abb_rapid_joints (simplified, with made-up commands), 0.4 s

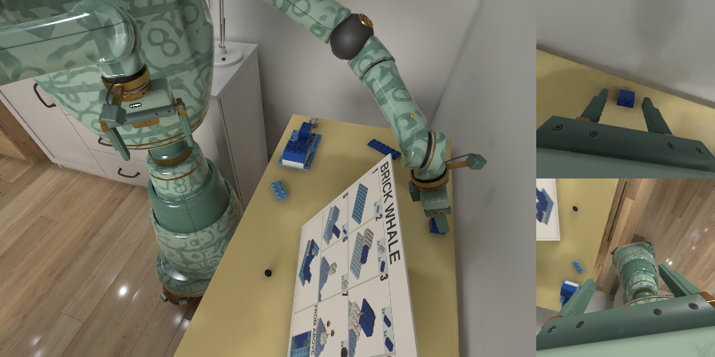R joints 93 5 -96 117 -126 102 -100, 283 35 272, 0 0 -100, 0 -100 0, 110. L joints 30 53 -38 63 55 -69 -90, 466 595 47, 22 39 -90, 87 -48 0, 60. Torso joints 399. Base. Camera 766 149 646, -66 13 -74, 26 96 -7
T_ROB_R: MoveAbsJ [93.3,5.5,-96.4,116.8,-125.7,102.1,-100.2], v10, fine, tool0;
T_ROB_R: g_MoveTo 110.0;
T_ROB_L: MoveAbsJ [30.0,52.9,-38.4,62.8,54.8,-68.7,-90.3], v10, fine, tool0;
T_ROB_L: g_MoveTo 59.5;
Set_torso [398.6];
Set_base [0.0,0.0,0.0];

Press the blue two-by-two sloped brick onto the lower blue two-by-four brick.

T_ROB_L: MoveAbsJ [32.2,49.6,-39.1,56.1,53.1,-65.4,-93.2], v80, fine, tool0;
